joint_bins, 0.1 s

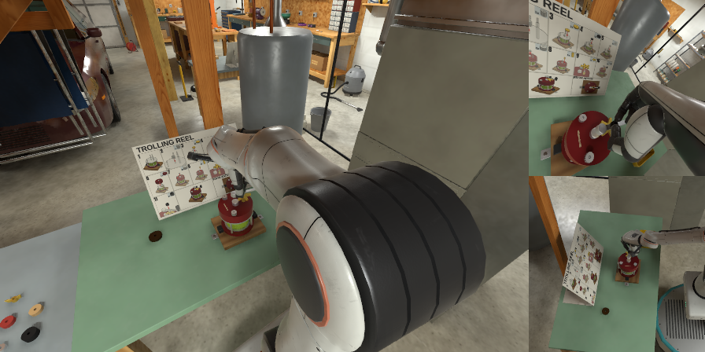R joints 12 -8 124 -46 44 48, 532 -159 183, 0 1 -100, 67 -74 0, 0, tips 24 50 155, 26 80 157, 9 62 103, -14 57 92, -30 56 83. Torso joints 444. Base. Camera 11 108 722, 64 -43 -63, -56 -83 0

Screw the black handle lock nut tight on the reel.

121 137 118 116 157 152 0 128 128 128 128 128 128 128 128 127 128 128 127 128 129 127 128 128 128 128
